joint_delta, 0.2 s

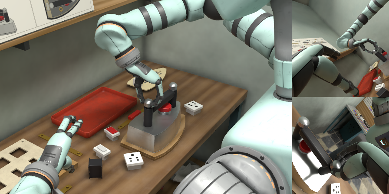R joints 112 49 -95 88 -94 129 -3, 457 -142 141, 0 0 -100, -97 -24 0, 16, tips 13 25 104, 20 55 105, 5 53 105. L joints 29 79 -31 126 12 23 49, 447 139 166, 34 -78 -53, -22 48 -85, 81, tips 13 10 103, 18 -89 104, 3 -90 105. Torso joints 173. Base. Camera -43 596 650, 50 -72 -49, -82 -58 3

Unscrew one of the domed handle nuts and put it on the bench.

R575455420538418525260485t501514496i499494498m500492497 L501500499499500500500500i500500500 B500500500
